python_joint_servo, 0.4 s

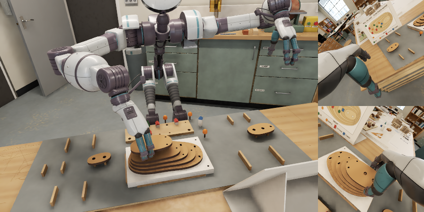R joints 124 45 -84 84 -100 62 -153, 913 -208 889, -10 9 -99, 96 26 -7, 71, tips 21 8 153, 30 103 155, 6 97 154. L joints 76 93 -17 122 84 -76 32, 605 474 1041, 0 0 -100, -100 0 0, 119, tips 21 14 152, 30 -130 154, 6 -130 154. Torso joints 282. Base. Camera 1500 -213 1393, -85 10 -51, 15 99 -6
right.servo_j([2.172, 0.784, -1.469, 1.458, -1.753, 1.088, -2.663])
right.gripper.move(0.071)
right.move_thumb(0.021, 0.008, 0.153)
right.move_index(0.030, 0.103, 0.155)
right.move_middle(0.006, 0.097, 0.154)
left.servo_j([1.326, 1.617, -0.305, 2.123, 1.472, -1.330, 0.552])
left.gripper.move(0.119)
left.move_thumb(0.021, 0.014, 0.152)
left.move_index(0.030, -0.130, 0.154)
left.move_middle(0.006, -0.130, 0.154)
torso.move(0.282)
base.move(0.000, 0.000, 0.000)

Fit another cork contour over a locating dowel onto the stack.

right.servo_j([2.158, 0.782, -1.470, 1.455, -1.759, 1.075, -2.668])
right.gripper.move(0.057)
right.move_thumb(0.022, 0.019, 0.153)
right.move_index(0.030, 0.096, 0.154)
right.move_middle(0.006, 0.093, 0.154)
